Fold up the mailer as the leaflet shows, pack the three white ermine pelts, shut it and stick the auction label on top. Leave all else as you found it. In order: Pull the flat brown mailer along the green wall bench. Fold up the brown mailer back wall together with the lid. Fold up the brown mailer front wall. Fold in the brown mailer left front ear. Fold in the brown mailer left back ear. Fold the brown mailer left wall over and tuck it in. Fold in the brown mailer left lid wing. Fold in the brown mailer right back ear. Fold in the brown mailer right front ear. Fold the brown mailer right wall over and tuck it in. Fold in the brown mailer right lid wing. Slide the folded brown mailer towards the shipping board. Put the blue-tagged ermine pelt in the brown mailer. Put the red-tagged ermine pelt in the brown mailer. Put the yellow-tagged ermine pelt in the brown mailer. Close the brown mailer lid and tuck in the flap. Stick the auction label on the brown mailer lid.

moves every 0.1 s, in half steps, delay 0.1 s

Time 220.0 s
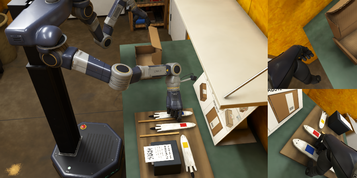C542 R538757480500600500504500400030t515516607i516578607m506544574r490540566l478539560e472682469 L498726650491600500400491497066t515494625i521413626m504413626r487413621l472410609e437729623

Rt501503500i500496501
Rt502512500i501488501
hold
Rt502511500i502488501
Rt500499500i500499500
Rt500498499i501498499m500500498r500500498l501501499
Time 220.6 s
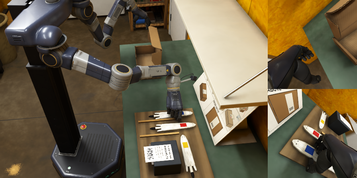C542 R538757480500600499503499400018t517523607i517570608m506544574r490540566l478539560e472682469 L498726650491600500400491497066t515494625i521413626m504413626r487413621l472410609e437729623

Rt500501498i501496498m500500497r500500497l501500497
Rm500500497l501501497
Rt500505499i500494499m500500497r500500497
Rm500500497r500500497l501500498
Rm500500497l500500498
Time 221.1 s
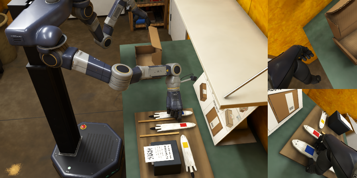C542 R538758480500600500504500400019t516523606i517569607m506544570r490540562l479540556e472682469 L498726650491600500400491497066t515494625i521413626m504413626r487413621l472410609e437729623

Ri501494499m500500497r500500497l500500498
hold
Rm500500497r500501497l500501498
R497496500
R497486500m500500497r500501498l500501498
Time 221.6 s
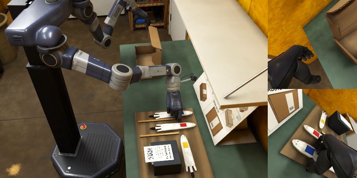C542 R538757480500600500504500400018t517523606i517570607m506544565r490540558l478541553e472682469 L498726650491600500400491497066t515494625i521413626m504413626r487413621l472410609e437729623

R497480500
R496474499m500501498r500501498l500501498e503482494
R496458499e502476490
R499444499e504470490
R499440499r500502499
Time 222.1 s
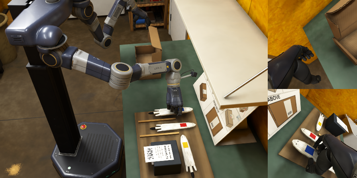C542 R538748480500600500504500400019t517523606i517569607m506545563r490541556l478542551e473677466 L498726650491600500400491497066t515494625i521413626m504413626r487413621l472410609e437729623

R497438500
R497436500
R497442500
R497464497
hold
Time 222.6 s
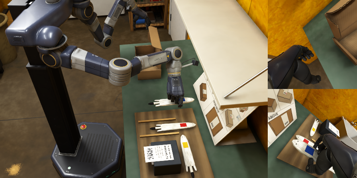C542 R538733480500600500504500400019t517523606i517569607m506545563r490543556l478542551e473670463 L498726650491600500400491497066t515494625i521413626m504413626r487413621l472410609e437730623

hold
hold
hold
R480498519500484500500
R461498540500468500500e492492477
R457496547500464500500e489486474
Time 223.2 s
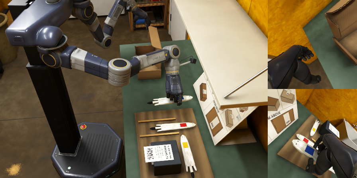C542 R534733485500600500516500401019t517523606i517569607m506545563r490543556l478542551e472669460 L499726650491600500400491497066t515494625i521413626m504413626r487413621l472410609e437729623

R457496547500464500500
R457498547500464500500
R458498546500464500500
R458498546500464500500
R457498547501464501500
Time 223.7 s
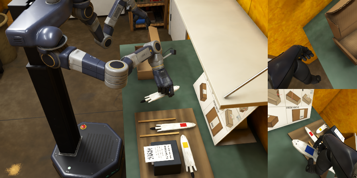C542 R521733499500600500551499414019t517523606i517569607m506545563r490543556l478542551e469668456 L499726650491600500400491497066t515494625i521413626m504413626r487413621l472410609e437730624

R457498547501462501500e497490494
R457498547500462500500
R457498547500464500500
R457498547501464501500
R458498546501464501500
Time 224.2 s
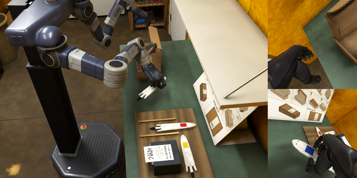C542 R511733511500600500576500435019t517523606i517569607m506545563r490543556l478542551e469666455 L499726650491600500400491497066t515494625i521413626m504413626r487413621l472410609e437730623

R458498546501464499500e503492506
R457498547501464499500e504490507
R457498547500464500500e506494509
R457498547500464500500e507494513
R458496546500464500500
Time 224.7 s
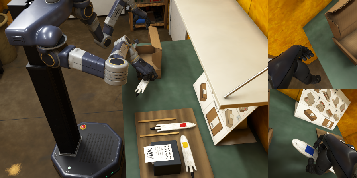C542 R500732525500600500594500465019t517523606i517569607m506545563r490543556l478542551e471664458 L498726650491600500400491497066t515494625i521413626m504413626r487413621l472410609e437730623

R458496549501464501500
R458498554501462501500
R459500564500464500500
R463500580500468500500e522502557
R477500594500478500500e527502577
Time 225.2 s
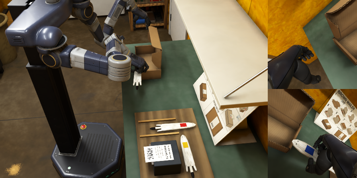C542 R489732542500600500600500498019t517523606i517569607m506545563r490543556l478542551e474665467 L499725650491600500400491497066t515494625i521413626m504413626r487413621l472410609e437729623

R491500600501488499500e524508591 Le500500500
R501500602503494500500e517512592
R505500601e510508596
R505504601500500500500e503514600
R510504599e496512599
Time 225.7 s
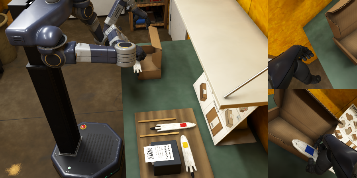C542 R490733571500600500600500504019t517523606i517569607m506545563r490543556l478542551e478667494 L499726650491600500400491497066t515494625i521413626m504413626r487413621l472410609e437729623

R524510594e490512588
R542516587e486514575
R555524577e482518570
R560528565e479522565
R540516536e487512538
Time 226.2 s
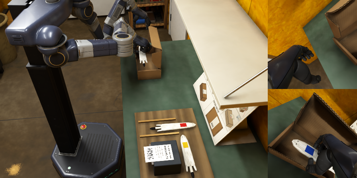C542 R501738594499600499600501504019t517523606i517569607m506545563r490543556l478542551e474671515 L499726650491600500400491497066t515494625i521413626m504413626r487413621l472410609e437729623

R514504509
hold
hold
hold
hold
